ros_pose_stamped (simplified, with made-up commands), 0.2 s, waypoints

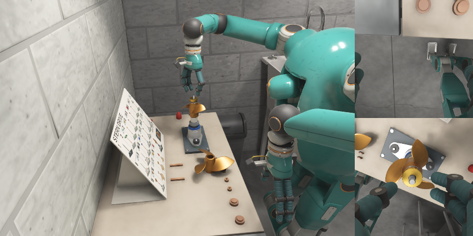R 442 -157 1036, 2 1 -100, 50 -87 0, 42, tips 0 -30 145, 12 29 146, -12 29 146. L 276 308 907, 0 0 -100, 0 -100 0, 126, tips 0 75 145, 12 -74 147, -12 -74 147. Base. Camera 535 842 1453, -2 -88 -47, -100 5 -5
right_pose: {position: {x: 0.4425, y: -0.1574, z: 1.0365}, orientation: {x: -0.966, y: -0.258, z: -0.011, w: 0.001}}
right_gripper: {position: 0.0416}
right_thumb: {thumb_x: 0.0000, thumb_y: -0.0297, thumb_z: 0.1455}
right_index: {index_x: 0.0115, index_y: 0.0295, index_z: 0.1465}
right_middle: {middle_x: -0.0115, middle_y: 0.0287, middle_z: 0.1463}
left_pose: {position: {x: 0.2762, y: 0.3075, z: 0.9067}, orientation: {x: 1.000, y: 0.001, z: -0.001, w: 0.002}}
left_gripper: {position: 0.1261}
left_thumb: {thumb_x: 0.0000, thumb_y: 0.0751, thumb_z: 0.1454}
left_index: {index_x: 0.0115, index_y: -0.0740, index_z: 0.1466}
left_middle: {middle_x: -0.0115, middle_y: -0.0740, middle_z: 0.1466}
base: {forward: 0.0000, left: 0.0000, turn_left: 0.000}

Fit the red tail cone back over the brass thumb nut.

right_pose: {position: {x: 0.4509, y: -0.1904, z: 1.0498}, orientation: {x: -0.926, y: -0.377, z: -0.011, w: 0.002}}
right_gripper: {position: 0.0419}
right_thumb: {thumb_x: 0.0000, thumb_y: -0.0300, thumb_z: 0.1454}
right_index: {index_x: 0.0115, index_y: 0.0296, index_z: 0.1466}
right_middle: {middle_x: -0.0115, middle_y: 0.0294, middle_z: 0.1467}
left_pose: {position: {x: 0.2762, y: 0.3074, z: 0.9067}, orientation: {x: 1.000, y: 0.001, z: -0.001, w: 0.002}}
base: {forward: -0.0001, left: 0.0002, turn_left: 0.000}
